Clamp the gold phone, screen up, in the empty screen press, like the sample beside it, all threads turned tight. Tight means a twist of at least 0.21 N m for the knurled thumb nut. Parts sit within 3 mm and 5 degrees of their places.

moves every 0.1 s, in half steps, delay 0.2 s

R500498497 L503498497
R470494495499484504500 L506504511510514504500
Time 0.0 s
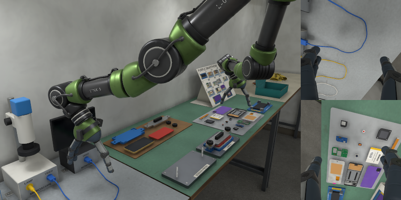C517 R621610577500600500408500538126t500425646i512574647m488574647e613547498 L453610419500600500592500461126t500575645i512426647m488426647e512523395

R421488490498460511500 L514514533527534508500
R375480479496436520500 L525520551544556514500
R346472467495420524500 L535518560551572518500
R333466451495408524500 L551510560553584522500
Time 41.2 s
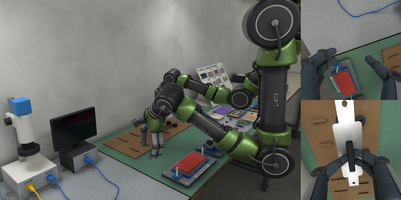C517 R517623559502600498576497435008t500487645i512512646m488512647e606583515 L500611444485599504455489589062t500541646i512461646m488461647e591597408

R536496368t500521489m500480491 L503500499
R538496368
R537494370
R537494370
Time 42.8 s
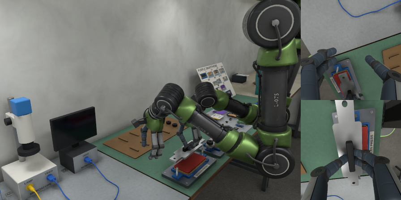C517 R540622470502600498576497435008t500487645i512512646m488512647e629595487 L500611444485599504455489589062t500541646i512461646m488461647e591597408

hold
hold
hold
R503502499499498502500
R504506500497498501500
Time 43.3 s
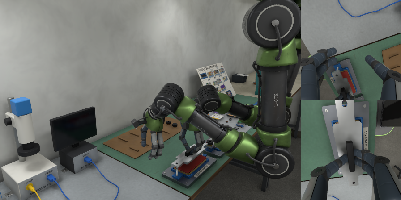C517 R542623466503600497576496435008t500487645i512512646m488512647e630595486 L500611444485599504455489589062t500541646i512461646m488461647e591597408

R504508500497498501500
R504506500
R503506499m500479490
R502506501
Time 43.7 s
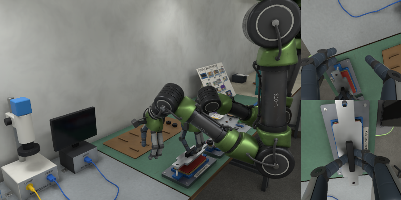C517 R542625466502600496576496436008t500487645i512512646m488512647e630595486 L500611444485599504455489589062t500541646i512461646m488461647e591597408

R502506501
R504506502
R504506500
R503506499
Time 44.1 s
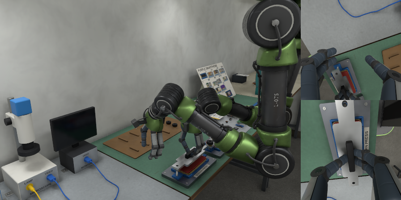C517 R542626466502600496576496436008t500487645i512512646m488512647e631595487 L500611444485599504455489589062t500541646i512461646m488461647e591597408

hold
hold
hold
R502508501
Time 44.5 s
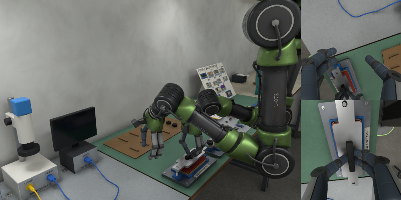C517 R542627466502600496576496436008t500487645i512512646m488512647e631595487 L500611444485599504455489589062t500541646i512461646m488461647e591597408

R504520502
R504524502
R502520501
hold
hold
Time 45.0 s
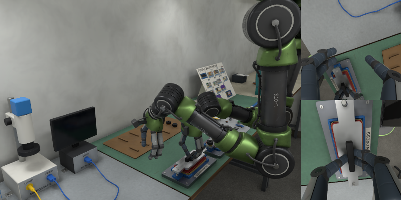C517 R542630466502600496576496436008t500487645i512512646m488512647e632595487 L500611444485599504455489589062t500541646i512461646m488461647e591597408

hold
R504500500t500516493i500486494m500484493 Lt500496500i500504500m500504500
R504498500t500505498i500495498m500494498 Lt500488500i500512500m500512500
R504496500t500499500i500501500m500501500 Lt500488500
R502492501t500498500i500502500m500502500 L504498502t500496500i500503500m500503500
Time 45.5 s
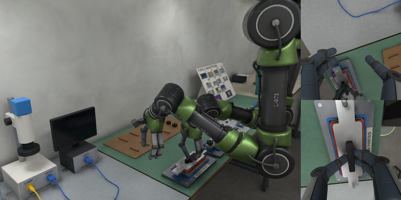C517 R542631466502600496576496436008t500487645i512512646m488512647e632595487 L500611444485599504455489589061t500540646i512461647m488462647e591597408

R502476501t500498500i500503500m500503500 L508500516498502499500t500498500i500502500m500503500
R504458506t500497500i500504500m500504500 L512504538t500496499i500503499m500503499
R507440531499502502500t500487500i500512500m500513500 L520508567499506497500t500491498i500507499m500507499
R514436560500506500500t500489500 L526510593497510497500t500498500i500501500m500502500
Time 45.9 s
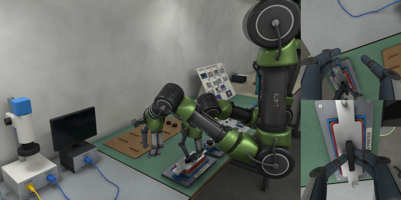C517 R542630466502600496576496436013t500484645i512514647m488514647e632595487 L500611444485599504455489589044t500531646i512470647m488470647e591597407

R519452595500508500500i500509500 L533512613497512497500t500495499i500504499m500504499
R524476619501510498500t500497500 L535514623497512497500t500503501i500499501m500498501
R528494631502510501500 L538516627497512497500
R528500635502512501500 L538516627497512497500
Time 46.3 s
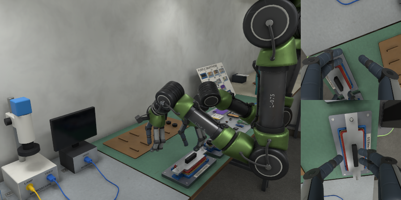C517 R543621474502600496575496434035t500473645i512525647m488526647e632596489 L504613458487599503459492591034t500526645i512474646m488475646e587597406

R528502635502512501500 L538516627497514497500m500499500
R528502635501512498500 L538516627498514495500
R528502635503510499500 L535516628498514495500
R528502635503510499500 L535516628500512496500
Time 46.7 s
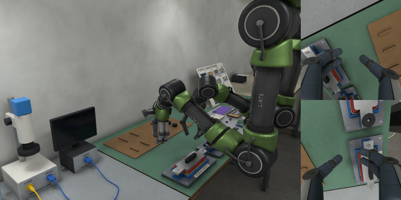C517 R547620497502600496570496429037t500472645i512527647m488527647e639597493 L510616480489599501466495594037t500528645i512473647m488473647e579597410

R528502635502512501500 L536516626499512497500
R529502633502512501500 L536514626500512496500
R529502633502512501500 L536514626498512495500
R526502635503512499500 L536514626498514495500
